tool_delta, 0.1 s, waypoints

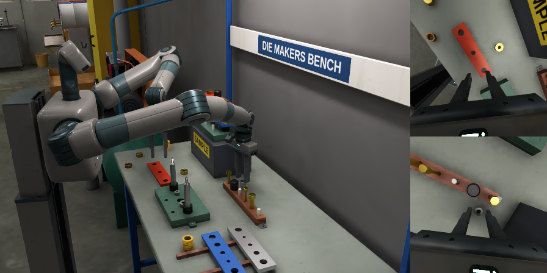R 138 780 1530, 0 100 0, -59 0 81, 42. L -212 704 1610, 0 100 0, 100 0 -1, 43. Base. Camera 832, -1 36 93, 100 2 0

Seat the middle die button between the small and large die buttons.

R499500519500500500500 L500500500500500500500 B501500500
